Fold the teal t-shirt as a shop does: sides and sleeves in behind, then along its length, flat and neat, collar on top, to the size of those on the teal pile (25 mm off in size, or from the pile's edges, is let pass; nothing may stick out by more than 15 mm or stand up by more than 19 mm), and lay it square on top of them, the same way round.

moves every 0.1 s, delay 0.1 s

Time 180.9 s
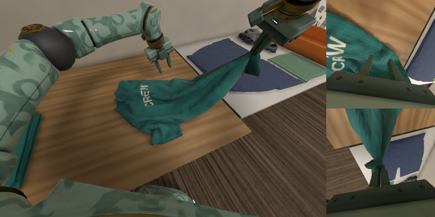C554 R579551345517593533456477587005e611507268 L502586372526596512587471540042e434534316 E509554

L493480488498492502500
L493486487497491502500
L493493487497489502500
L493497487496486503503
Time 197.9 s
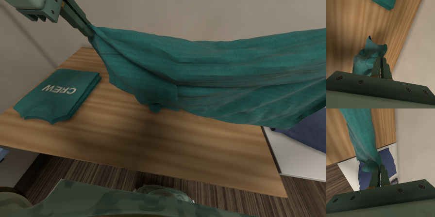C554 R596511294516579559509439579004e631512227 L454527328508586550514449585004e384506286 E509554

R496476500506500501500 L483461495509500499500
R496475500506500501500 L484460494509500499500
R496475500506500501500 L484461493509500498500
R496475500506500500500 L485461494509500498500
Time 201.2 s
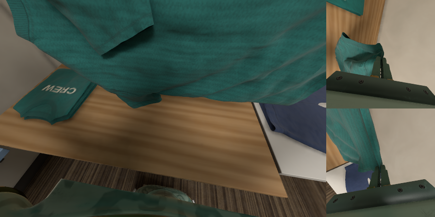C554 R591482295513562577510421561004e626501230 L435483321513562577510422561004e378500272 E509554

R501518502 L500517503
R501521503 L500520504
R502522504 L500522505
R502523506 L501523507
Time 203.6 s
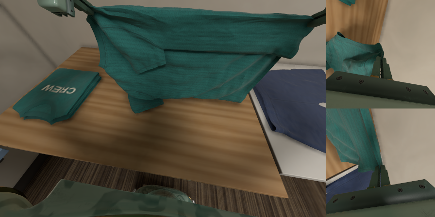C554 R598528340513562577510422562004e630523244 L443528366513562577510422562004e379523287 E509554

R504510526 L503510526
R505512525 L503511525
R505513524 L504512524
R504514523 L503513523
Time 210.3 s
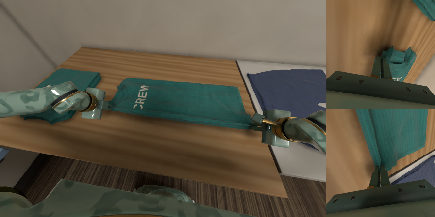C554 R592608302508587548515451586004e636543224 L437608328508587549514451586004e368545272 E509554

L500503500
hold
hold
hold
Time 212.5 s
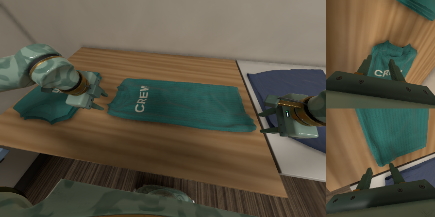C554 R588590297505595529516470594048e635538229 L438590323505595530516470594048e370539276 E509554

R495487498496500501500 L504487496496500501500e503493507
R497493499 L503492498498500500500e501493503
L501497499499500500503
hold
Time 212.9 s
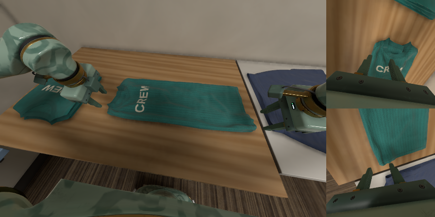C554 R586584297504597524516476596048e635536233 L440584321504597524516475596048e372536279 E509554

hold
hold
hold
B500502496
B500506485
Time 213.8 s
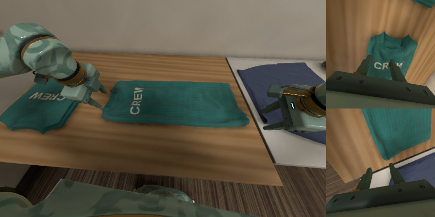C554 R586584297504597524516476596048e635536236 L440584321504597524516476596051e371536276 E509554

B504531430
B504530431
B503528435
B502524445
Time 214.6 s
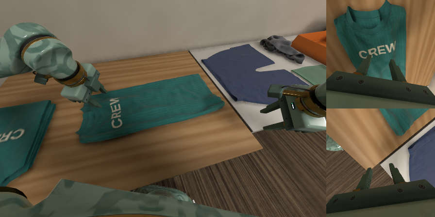C555 R586584297504597524516476596048e635536234 L440584321504597524516476596051e372536279 E509554

R500499499
hold
hold
R494500501500502500500 L502499502500502500500
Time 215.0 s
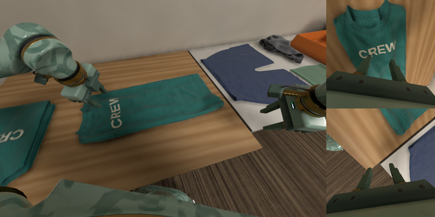C554 R586584297504597524516476596048e635536233 L440584321504597524516476596051e372536279 E509554

R487500502500503501503 L505499506499503500500
R479500503499505501500 L507500510499505501500
R474500504499506502500 L509500512499506501500
R468499506499508502500 L512500515498508501500
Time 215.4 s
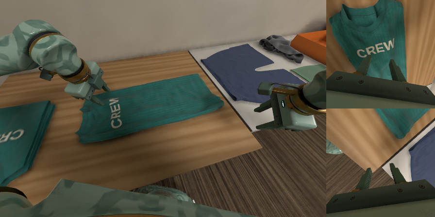C554 R579584298505597523521477595051e633536239 L443584324504597523522477595051e373536282 E509554

R463499507499510502500 L513499517498510500500
R458500508499511503500 L515499519498512500500
R454500508499512504503 L516500521498513501503
R453500509499513504500 L517500521497513501500
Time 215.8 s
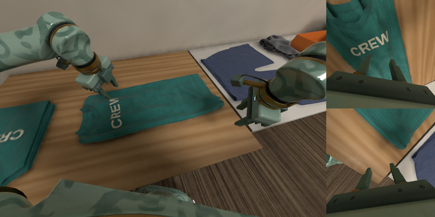C554 R563584302505598521536479591053e627536257 L449584332507598518536481591051e379536289 E509554

R454500509499513503500 L517499521497513501500
R455500509499513503500 L517499520498514501500
R456500509499513504500 L517499518498514501500
R459500508499513504500 L516500517498514501500
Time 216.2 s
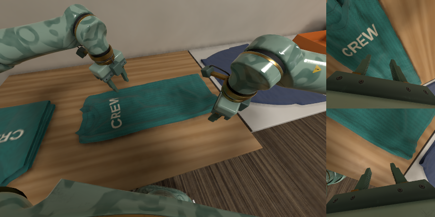C554 R543584306504598518555483582054e612537276 L456584341508599512555486583054e388535298 E509554

R461500507499514504500 L515500517497514501500
R463499508499514504500 L515500516497514501503
R465499508499513504503 L515500514498513501500
R467500508499513504500 L514499513498513501500
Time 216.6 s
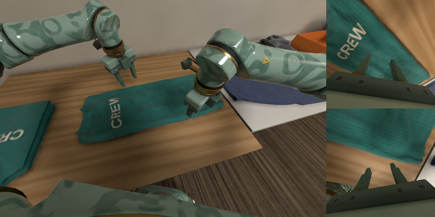C554 R527584310503599515571487569054e597539287 L463585348508600505571491570057e397533304 E509554

R468500507499513504500 L513499512497514501500
R470500507499513503500 L513500511497514501500
R472500507499513503500 L513500510498514501500
R474500507499513504500 L512500509498513501500
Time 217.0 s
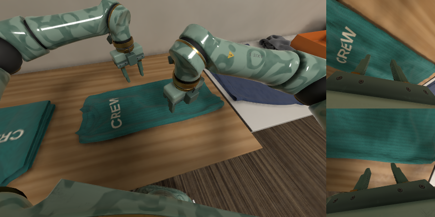C554 R513585314501599513584492554057e584541293 L469585353506600499584495554057e406532309 E509554

R475500507499513504503 L511500507498513501503
R478501507499513504500 L511500506497514501500
R480501506499513503500 L511501505497513501500
R481502506499510503500 L511503504498510501500
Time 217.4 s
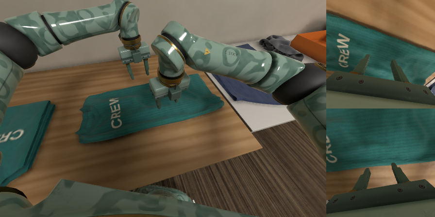C554 R503585317498599511593498536060e574543296 L473585357504600494593499536060e415530312 E509554

R483505506499506502500e485501502 L510505503499507501500
R485513506500503501500 L510513503
R487520505 L509520503
R489524505 L508524503
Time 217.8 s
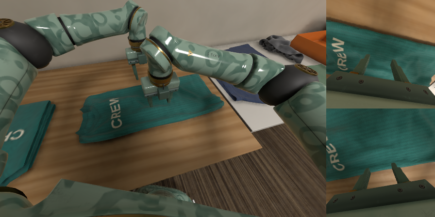C554 R496590320497599510596500528060e567545297 L478590358502600492596500528060e422531314 E509554

R491523505e494511499 L507524502
R493521504e495506500 L506521500
R495517503e496505500 L504517500
R497513502 L503513500
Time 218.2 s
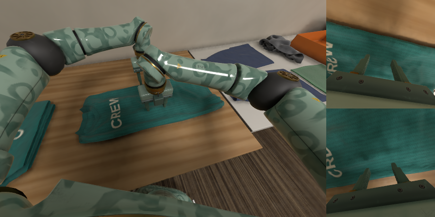C554 R493599322497599510596500528060e563549296 L480599359502600492596500528060e425537315 E509554

R498509501 L503509500
R499505500 L502505499
hold
hold
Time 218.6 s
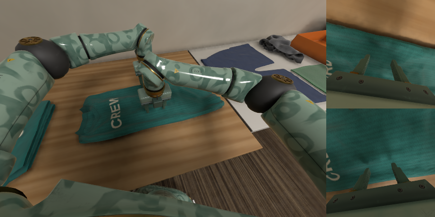C554 R492603323497599510596500528060e562551296 L481603359502600492596500528060e426539315 E509554

hold
R501502499500501500500 L500502499501500500503
R501506498 L500505499
R500509498 L500508499
R500510499 L500509499
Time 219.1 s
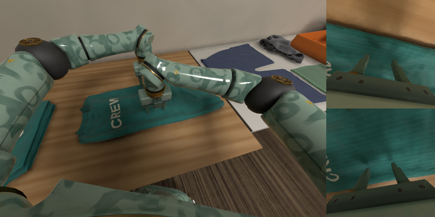C554 R492604322497599510596500528060e562552296 L481604359502600493596500528063e426540315 E509554

R500510499 L501511499
R501511499 L501511499
R501510499 L500509499
R500507499 L500507499
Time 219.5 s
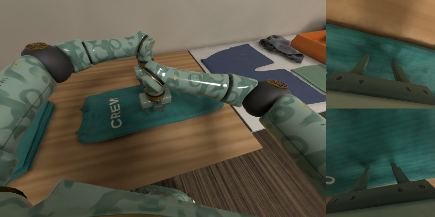C554 R492609322497599510596500528060e562555295 L482609359502600493596500528063e427543315 E509554

hold
hold
R500500500
hold
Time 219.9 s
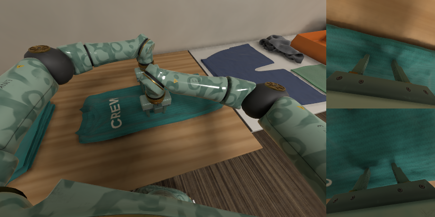C554 R492611322497599510596500528060e562556295 L482611358502600493596500528063e427544315 E509554

L499500500
R500500499 L500501500
R500502499 L500502499
R500503500 L500503499
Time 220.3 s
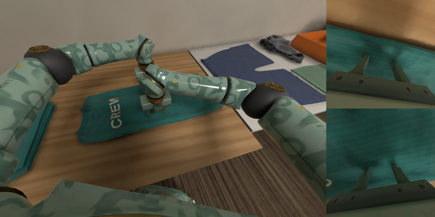C554 R492611322497599510596500528060e562556295 L482611359502600493596500528063e427544315 E509554

R500503500 L500503499
R499503499 L500503499500500500497
R500503500 L500503499
L500503500
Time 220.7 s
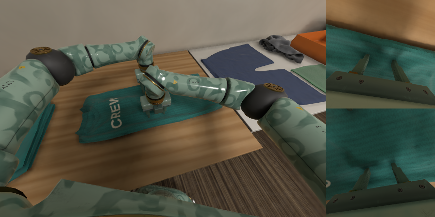C554 R492612322497599510596500528060e562557295 L482612359502600493596500528060e427545315 E509554

R500503500500500501495 L500503500500500500495
hold
L500503499500500500497
R500503500500500500497
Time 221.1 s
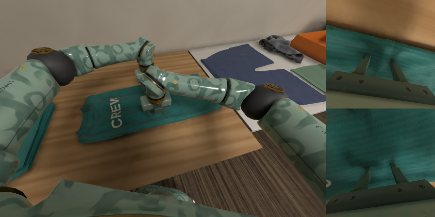C554 R492612322497599511596500528056e562557295 L482613359502600493596500528055e427545315 E509554

hold
hold
R500503500500500500495 L500503500499500500495
hold
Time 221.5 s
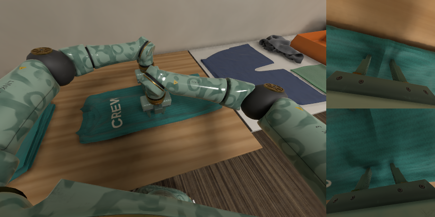C554 R492612322497599511596500527053e562557295 L482613359502600493596500528053e427545315 E509554

R500503500500500500493 L500503500500500499493
hold
R500503500500500500493 L500503499500501500493
hold
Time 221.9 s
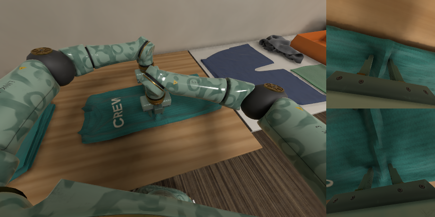C554 R492612323497599511596500527042e562557295 L482613359503600493596500528041e427545315 E509554

R500503500500500500497 L500503500500500500497
hold
R500503500500500500495 L500503500499500500495
hold
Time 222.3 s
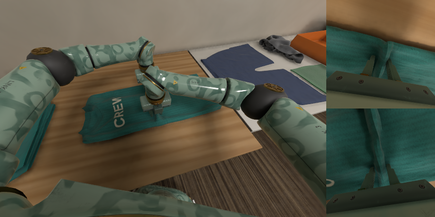C554 R492612322497599511596500527033e562557295 L482613359502600493596500528032e427545315 E509554

R500503500500500500497 L500503499500500500497
hold
R500503500500500500495 L500503499500500499495
hold
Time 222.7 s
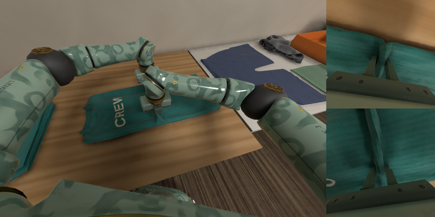C554 R492612322497599511596500527026e562557295 L482613359502600493596500528025e427545315 E509554

R500503500500500500497 L500503500500500500497
hold
R500503500500500500493 L500504500499500500493
hold
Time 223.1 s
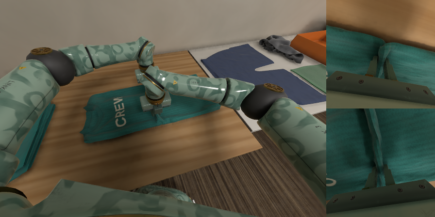C554 R492612322497599511596500527019e562557295 L482613359502600493596500528019e427545315 E509554

R500503500499500500493 L500503500500500500493
R500503500499500500493 L500503500500500500493
hold
hold
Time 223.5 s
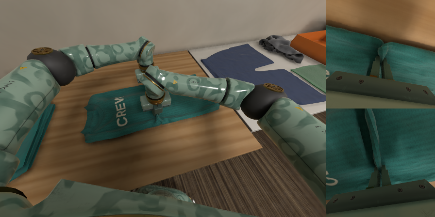C554 R492612323497599510596500527007e562557295 L482613359502600493596500528007e427545315 E509554

L499504499
R500504500
hold
R500503500 L499503500
hold
hold
L499504499
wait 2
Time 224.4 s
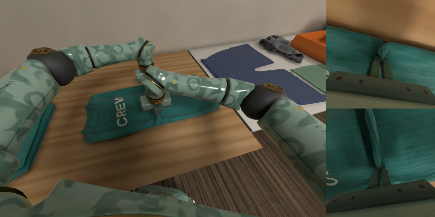C554 R492612323497599510596500527007e562557295 L482613359502600493596500528007e427545315 E509554

L499503500
hold
hold
L499504499
hold
hold
hold
L499503500
hold
L499504499
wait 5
L499503500
hold
L499504499
hold
hold
hold
R500504500
L499503500
R500503500
hold
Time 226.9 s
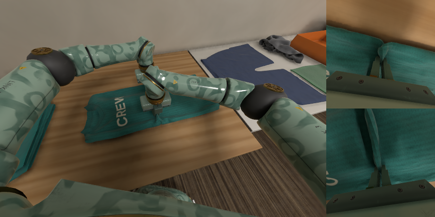C554 R492612323497599510596500527007e562557295 L482613359502600493596500528007e427545315 E509554

L499504499
hold
hold
L499503500
hold
L499504499
hold
hold
R500504500
hold
R500503500
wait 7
R500501499500499500500 L499499500
R500497499 L499494500499501500500
R500489499 L499487500
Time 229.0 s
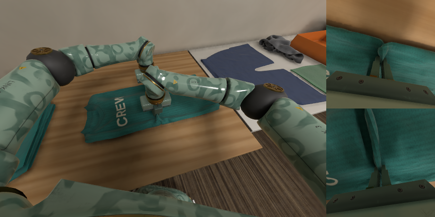C554 R492612322497599510596500528007e562557295 L482612359502600493596500528007e427545315 E509554

R500482499 L499481500
R500477499 L500476499
R500475500 L500474499
R500473500 L500473499
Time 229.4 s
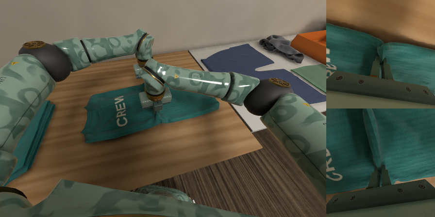C554 R492605322497599510596500528007e563553296 L481605359502600492596500527007e426541315 E509554

R500472499 L500473499
R500473498 L500473499
R500473499 L500473500
R500474500 L500473500
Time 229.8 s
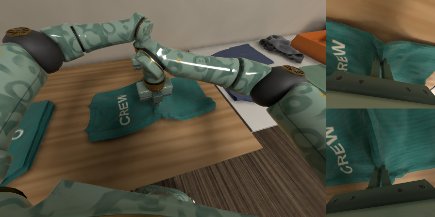C554 R492594322497599510596500528007e563545297 L481594359502600492596500527007e425534315 E509554

R500473500 L500473499
R500473499 L500473499
R500473499 L500473499
R500473499 L501472499
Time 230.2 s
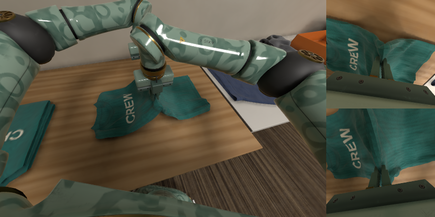C554 R492582322497599510596500528007e563537297 L481582359502600492596500528007e426527315 E509554

R500474500 L501473499
R500476500 L500476499
R500479499e498490499 L499479499
R500485499 L500485499
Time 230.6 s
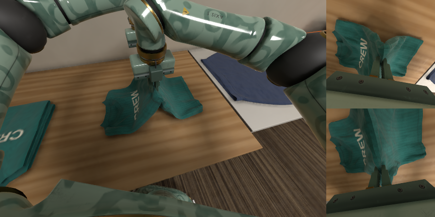C554 R492571322497599510596500528007e562529297 L481571359502600492596500528007e427521314 E509554

R500489500 L500489500
L500494500
R500498499
hold
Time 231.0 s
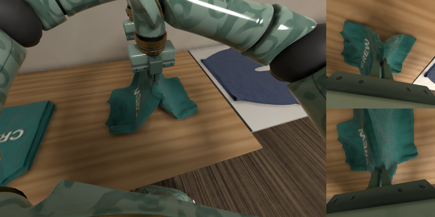C554 R492566322497599510596500528007e561527297 L481566359502600492596500528007e428518313 E509554

hold
hold
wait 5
R501493499 L500493499
R501486499501500500500 L501487499501500501500
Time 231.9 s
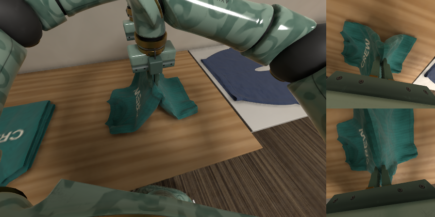C554 R492566322497599510596500528007e561527297 L481566359502600492596500528007e428518313 E509554

R501483499 L501483498
R500482499 L500481499
R500480499 L500479499
R500476500 L500476499
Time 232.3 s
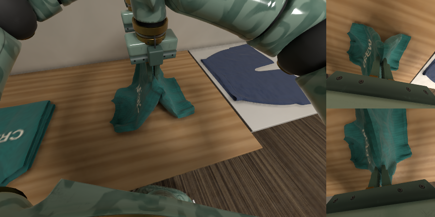C554 R492559322496599511596500528007e561523296 L481559359502600493596501528007e429514312 E509554

R500473499 L500473499
R500471499500499500500 L500470499
R500470498 L500470499
R500470499 L500470498
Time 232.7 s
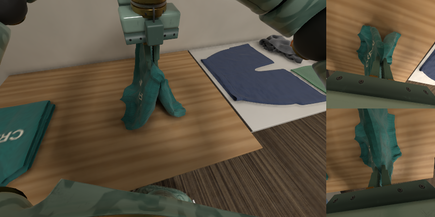C554 R492547322496599511596501528007e560515294 L482547358502600493596500528007e432508310 E509554

R501470499 L500470498500499500500
R501472499 L500471498
R501474498500499499500 L500474499
R500475499 L500475499
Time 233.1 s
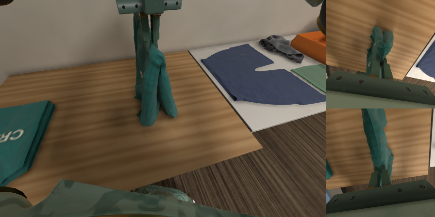C554 R493535322496599511596500529007e558506291 L481535358502600493596500529007e437501307 E509554

R500477498 L500477498500499500500
R501479498500499500500 L500479497
R502481497500497500500 L499481496500498500500
R503482496501496500500 L498482494501496500500
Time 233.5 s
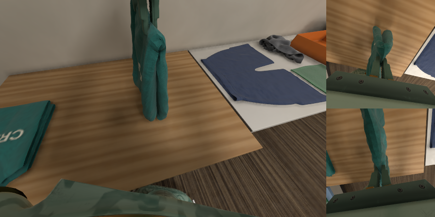C554 R493526321497599510595500530007e555499287 L481526357502600493595500530007e443496304 E509554

R505482494501494499500 L496482491501494499500
R506482492500492499500 L495482488500492499500
R506485491500491499500e504492495 L495484486500490499500
R507487492501490499500e506494496 L495487485500490499500
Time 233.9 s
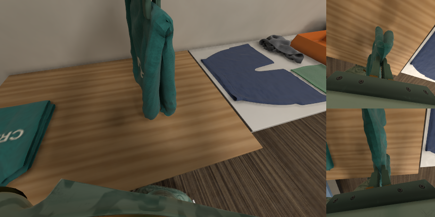C554 R495518319496599511592499540007e556493284 L480518354504600494592499539007e442492302 E509554

R507490492501490499500 L494490485501490499500
R506493491500490499500 L494493485501490499500
R506496492500490499500 L495496485500490499500
R506498493501490498500 L496498485500491499500
